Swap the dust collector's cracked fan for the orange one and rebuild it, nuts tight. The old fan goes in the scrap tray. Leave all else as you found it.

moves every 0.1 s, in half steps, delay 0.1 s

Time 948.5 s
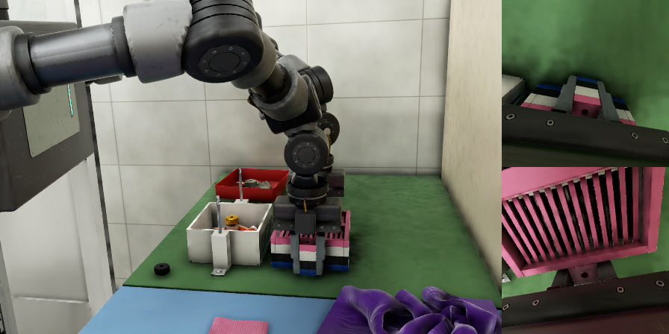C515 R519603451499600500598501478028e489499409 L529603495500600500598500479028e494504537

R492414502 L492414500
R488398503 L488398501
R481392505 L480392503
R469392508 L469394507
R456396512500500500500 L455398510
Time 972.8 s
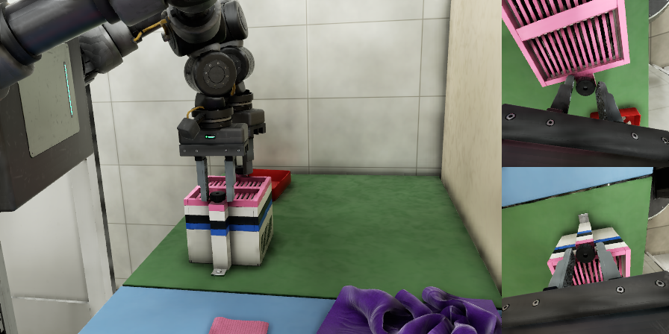C515 R482572461500600500400500495034e482476405 L491572503500600500413500549034e481474557

R498500501500372500500e491482505 L500500500500372500500e502506506
R500500500500372500500 L500500500500372500500
R500498500500372500500 L500500500500372500500
R500500500500370500500e491482507 L500500500500370500500e503506503
R500500500500372500500 L500500500500372500500
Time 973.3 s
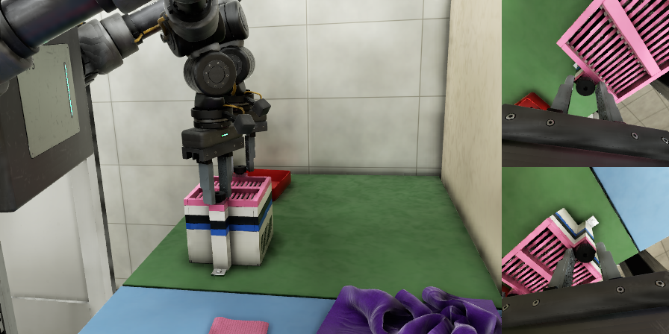C515 R481572461500600500451500413034e480473406 L491572503499600500412500452034e482476558

R500500500500372500500 L500500500500372500500
R500500500500372500500e489482507 L500500500500372500500
R500500500500372500500 L500500500502372499500
R500500500500372500500 L500500500502372499500e501502498
R500500500501372502500 L499500498500372500500
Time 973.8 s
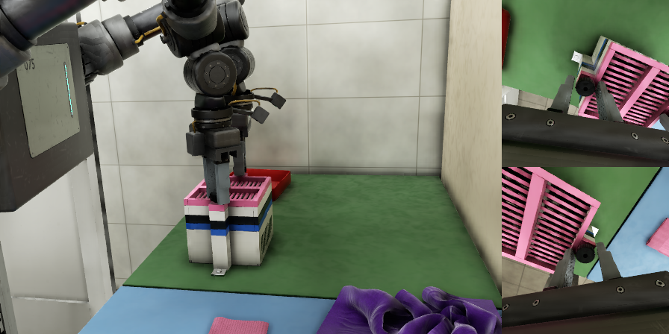C515 R481572461500600500565500424034e477468409 L491572503500600500515500401034e483478559

R499500498500372500500e488480509 L500500500500372500500
R500500500502372499500 L500500500500374500500
R500500500500372500500 L500500500500372500500e502504501
R500498500500374500500 L500500500500372500500
R500498500500372500500e487482512 L500498500500372500500
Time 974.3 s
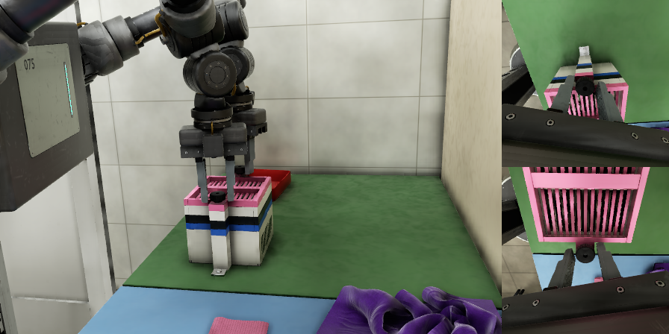C515 R481572461500600500599500514034e475465411 L491572503500600500591500459034e483479560

R500500500500370500500 L500500500500372500500
R500500500500370500500 L498500501500370500500e502506499
R498500501500380500500 L500500500500380500500
R500500500500422500500 L500500500500422500500
R500500500500468500500 L500500500500468500500
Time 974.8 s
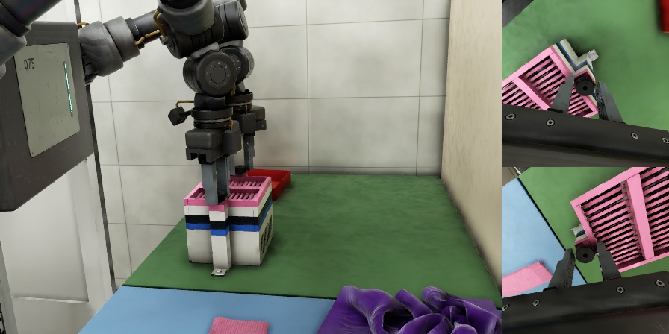C515 R481572461500600500532500595034e473461413 L491572503500600500578500563034e484481560

hold
hold
R499500498500508500466 L499500498500508500466
R499500498500524500500 L499500498500522500500
R500500500500562500500e503504497 L500500500500562500500
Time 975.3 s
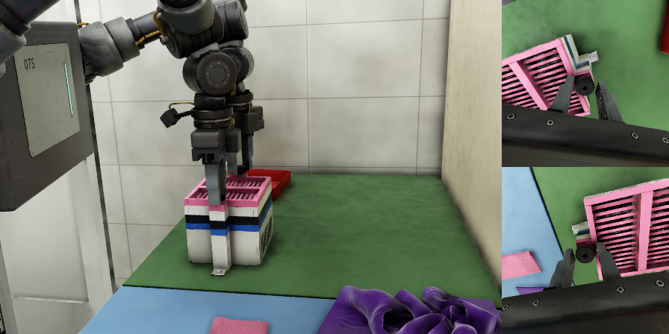C515 R481572461500600500522500598033e473461413 L491572503500600500571500571027e484482560

R500500500500600500500 L500500500500600500500
R500500500500624500500 L500500500500622500500e497490497
R500500500500628500500 L500500500500628500500
R499500498500628500500e509514489 L500500500500628500500
R499500498500628500500 L500500500500630500500
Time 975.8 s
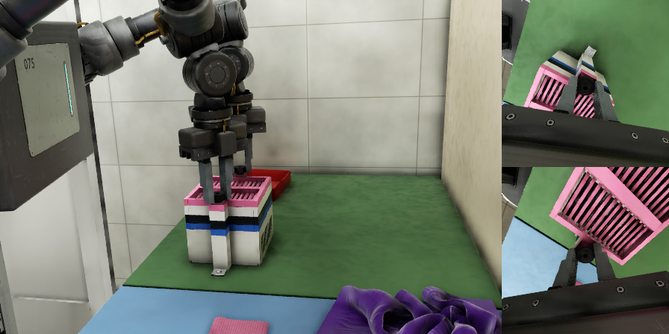C515 R481572461500600500585500552026e475463412 L490572503500600500600500500025e484480560

R499500498500630500500 L500500500502630499500e496488495
R499500498500628500500 L500500500502628499500
R499500498500628500500e509514489 L500500500500628500500
R499500498500628500500 L500500500500626500500
R499500498500628500500 L500500500500628500500e496488495
